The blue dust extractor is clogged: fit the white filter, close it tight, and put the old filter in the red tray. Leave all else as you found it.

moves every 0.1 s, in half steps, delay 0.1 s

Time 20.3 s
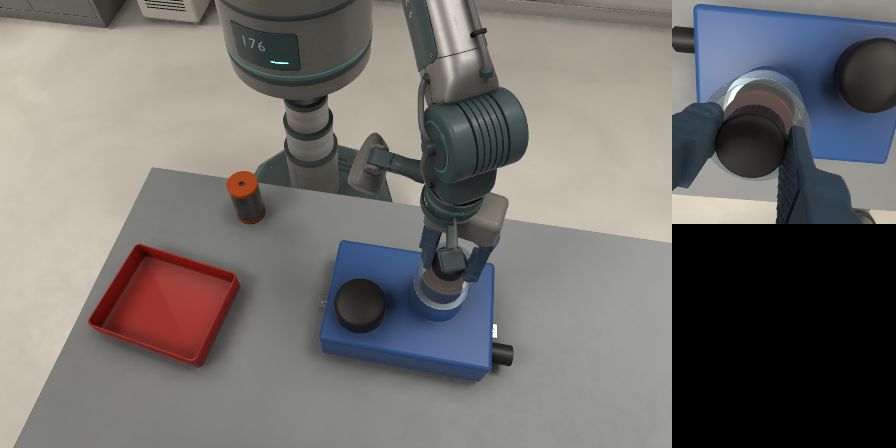C558 R526650329500600501403500526045e497535406

hold
R500498502
hold
hold
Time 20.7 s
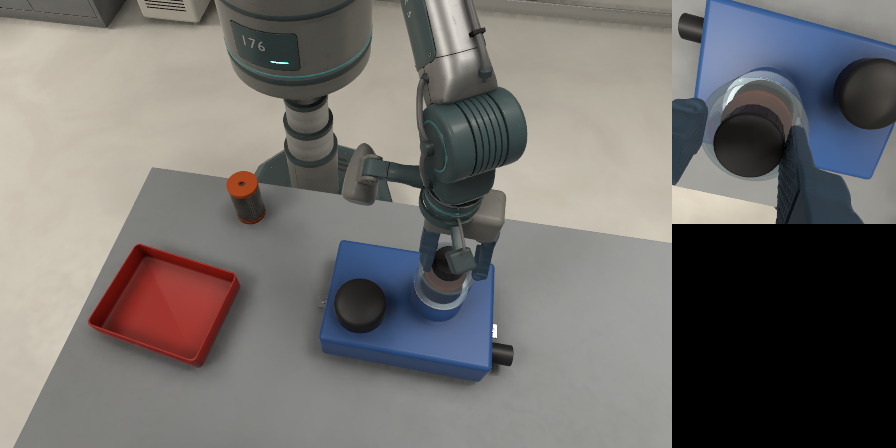C558 R526650329500600500403500523053e497535406

hold
R498496511500534500500
R498496519500572500500
R505496524500602500500
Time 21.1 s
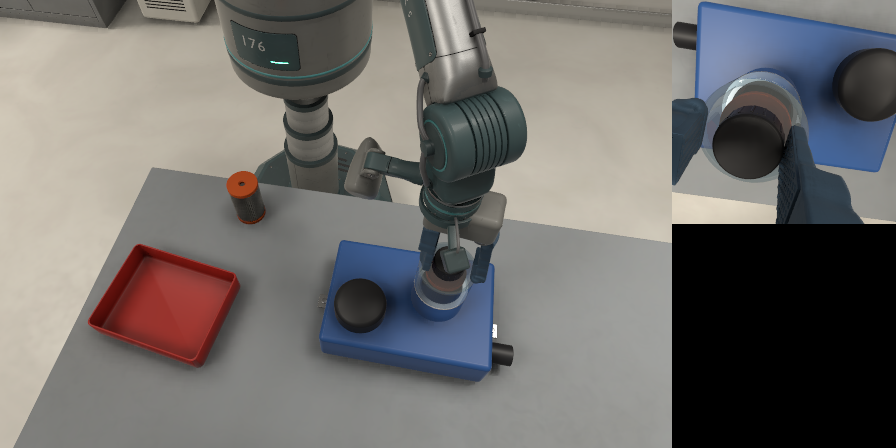C558 R525650331500600500411500546053e497534407

R515498523500616500500
R522498518500622498500
R523496514500622498500
R524496507502622498500
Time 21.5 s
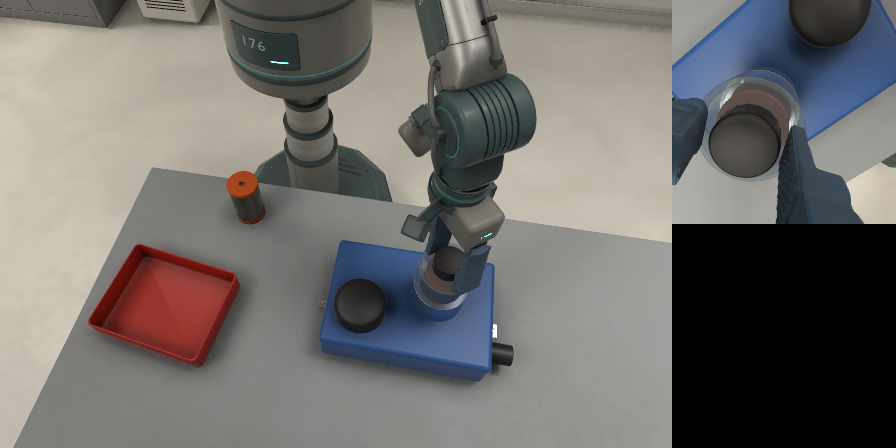C558 R529650334500600499477500597053e499533408

R525496501502622498500
R524498495500622500500
R523496491500622500500
R520496486500624498500
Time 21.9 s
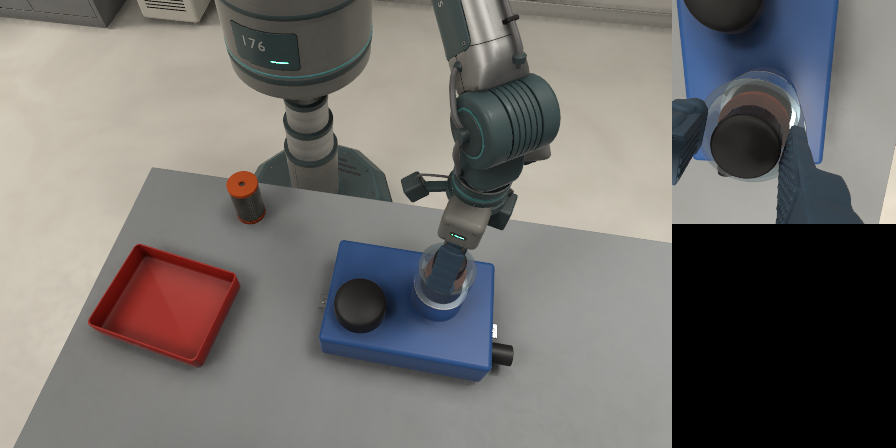C558 R535650333499600500562500579053e502536408

R514496481500624498500
R508498478500622498500
R503498477500622498500
R495496476500622500500
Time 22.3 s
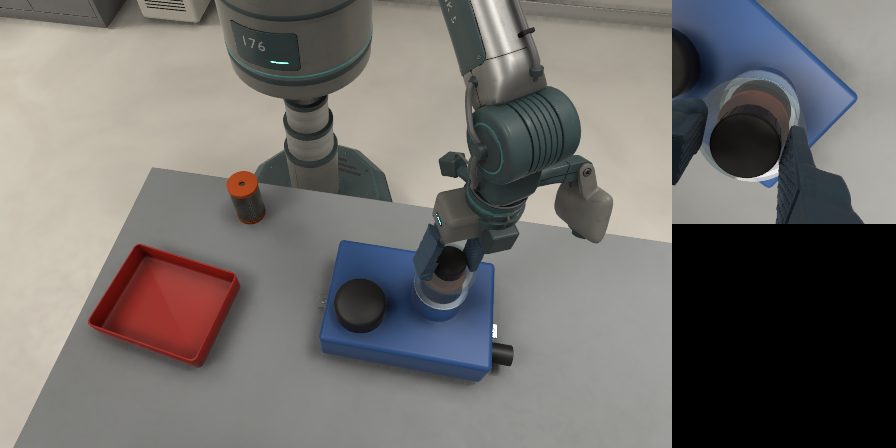C558 R537650328500600501600500501053e503541405

R491496477498622500500
R486496480498622500500
R483498485498622500500
R477498488500622498500
